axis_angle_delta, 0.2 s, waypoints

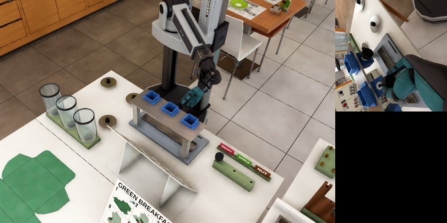R 476 398 925, 100 3 0, 1 -44 -90, 31, tips 14 21 122, 24 65 123, 6 69 123, -8 28 64, -17 31 56. Base. Camera 1425 1010 2067, -55 -40 -73, -64 77 6

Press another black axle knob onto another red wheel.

position: 1.1 0.0 0.0; rotation: -0.09 0.43 -0.90 0.3; gripper: 1.7; thumb: 0.2 1.2 -0.2; index: -0.1 -0.5 -0.1; middle: 0.0 -0.6 -0.2; ring: 0.0 0.0 -0.1; little: 0.0 -0.1 0.2
base: 0.0 -0.1 0.0
